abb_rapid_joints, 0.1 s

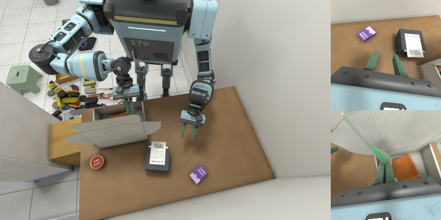R joints 104 29 -89 124 50 -85 80, 469 -46 217, 59 16 -79, 28 -96 2, 3. L joints 37 18 -11 119 17 -88 11, 547 239 144, 70 -11 -70, -16 -99 -1, 40. Torso joints 473. Base. Camera 774 115 901, -43 0 -90, -8 100 4
T_ROB_R: MoveAbsJ [104.2,29.0,-88.9,124.2,50.0,-85.0,79.9], vmax, fine, tool0;
T_ROB_R: g_MoveTo 3.1;
T_ROB_L: MoveAbsJ [37.0,18.2,-11.0,119.1,17.0,-88.0,11.2], vmax, fine, tool0;
T_ROB_L: g_MoveTo 40.2;
Set_torso [473.1];
Set_base [0.0,0.0,0.0];

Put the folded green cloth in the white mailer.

T_ROB_R: MoveAbsJ [104.2,29.0,-88.9,124.2,50.0,-85.1,80.0], vmax, fine, tool0;
T_ROB_R: g_MoveTo 0.0;
Set_base [-0.1,-0.1,0.0];
